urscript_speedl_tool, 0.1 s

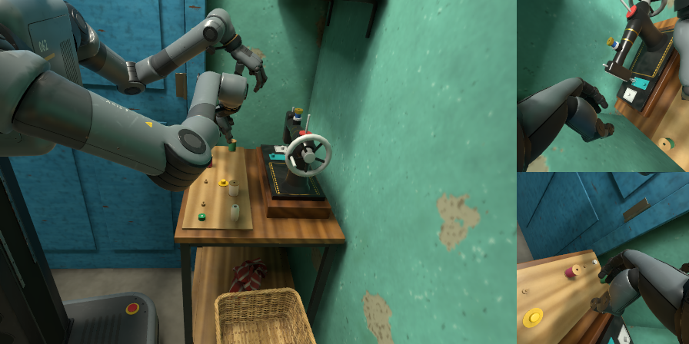R -73 400 907, 22 96 17, -53 -3 85, 42, tips 17 17 123, 26 76 125, 6 76 125, -13 40 66. L -4 264 1045, 9 94 33, -97 0 25, 31, tips 17 -22 123, 26 -70 124, 6 -71 124, -13 -40 67. Base. Camera 548, 5 50 86, 100 -10 0

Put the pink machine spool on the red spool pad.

speedl(in_tool([0.107, 0.157, 0.117, -0.10, -0.18, -0.56]), a=5) # right
rq_move(144) # right
set_thumb([0.000, 0.000, 0.000]) # right
set_index([0.000, 0.000, 0.000]) # right
set_middle([0.000, 0.000, 0.000]) # right
set_ring([0.000, 0.000, 0.000]) # right
speedl(in_tool([0.000, 0.000, 0.000, 0.00, 0.00, 0.00]), a=5) # left
rq_move(172) # left
set_thumb([0.000, 0.000, 0.000]) # left
set_index([0.000, 0.000, 0.000]) # left
set_middle([0.000, 0.000, 0.000]) # left
set_ring([0.000, 0.000, 0.000]) # left
set_base([0.000, 0.000, 0.00])
